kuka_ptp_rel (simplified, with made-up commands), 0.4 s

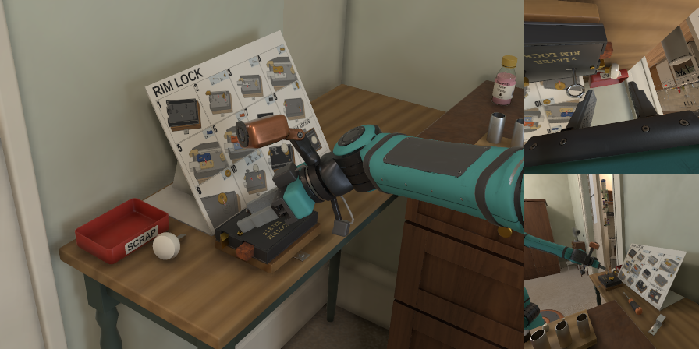R joints 1 -8 119 61 51 -86, 661 141 110, 47 67 -58, -80 60 4, 52. Base. Camera -200 497 725, 79 -35 -50, -40 -92 1

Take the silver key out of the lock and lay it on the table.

PTP_REL {A1 1.22, A2 -1.56, A3 7.61, A4 30.79, A5 -10.48, A6 -21.08}
